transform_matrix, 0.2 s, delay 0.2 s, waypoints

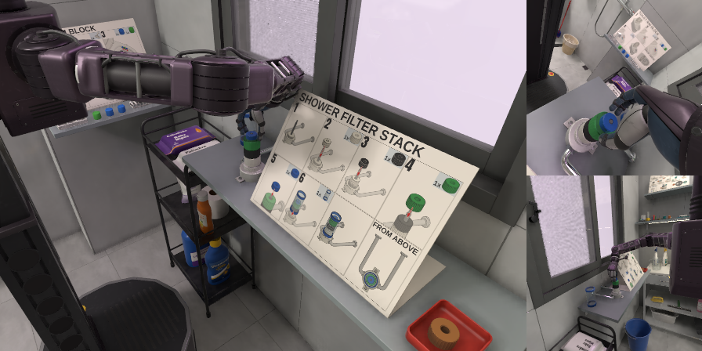R 460 -211 132, 0 1 -100, -17 99 1, 41, tips 12 13 104, 20 66 105, 5 66 105, -8 34 55, -18 32 50. Base. Camera -23 -885 587, 50 65 -58, 79 -61 -1
matrix: -0.986 -0.170 -0.001 0.460 -0.170 0.985 0.007 -0.211 0.000 0.007 -1.000 0.132; gripper: 0.041; thumb: 0.012 0.013 0.104; index: 0.020 0.066 0.105; middle: 0.005 0.066 0.105; ring: -0.008 0.034 0.055; little: -0.018 0.032 0.050
base: 0.000 0.000 0.000

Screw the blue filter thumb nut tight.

matrix: -0.986 -0.170 -0.002 0.460 -0.170 0.985 0.006 -0.211 0.001 0.006 -1.000 0.132; gripper: 0.035; thumb: 0.012 0.018 0.104; index: 0.020 0.061 0.105; middle: 0.005 0.061 0.105; little: -0.017 0.033 0.049
base: 0.000 0.001 0.000
